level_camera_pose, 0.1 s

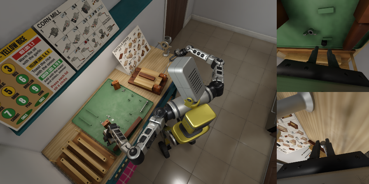R 216 1213 1047, -75 66 1, 63 71 -33, 19. L -365 1229 249, -40 86 -31, 61 0 -79, 30. Base. Camera 1279, -8 87 49, 100 9 0
R554803512425566501563571467019 L409807312460586469561500421030 B500500500

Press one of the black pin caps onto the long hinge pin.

R554803512425566501562571467000
